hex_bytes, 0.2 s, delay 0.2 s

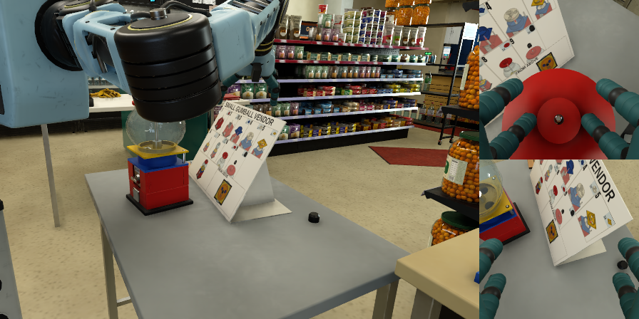R 17 88 778, -10 75 66, 99 2 14, 102, tips 19 -58 131, 19 60 131, -19 61 131, -19 -61 131. L -218 107 952, 63 75 -21, -31 0 -95, 63, tips 19 40 131, 19 -40 131, -19 -30 131, -19 30 131. Base. Camera 432, 1 30 96, 100 -3 0

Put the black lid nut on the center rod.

79EA129A165B6B6AF46C98008657FF80079A7FF80079C7FF8008647FF74374C6817B18418576E9800800800800800800800812801800800800800800800
